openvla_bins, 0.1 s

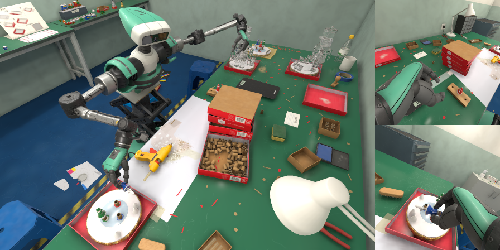R -250 223 743, 13 92 37, -53 38 -76, 7, tips 15 31 125, 16 61 126, 6 45 63, -10 42 56, -22 42 51. L 321 -490 1287, -51 83 23, -61 -54 58, 16, tips 15 -25 124, 15 -68 126, 7 -43 74, -10 -40 66, -21 -39 60. Base. Camera 809, -2 -72 -70

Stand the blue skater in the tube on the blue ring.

128 128 127 128 114 125 0 128 128 128 128 128 128 128 128 128 128 128 128 128 128 128 128 128 128 128 128 128 43 128 128 128 128 128 128 128 128 128 128 128 128 128 128 128 128 128 128
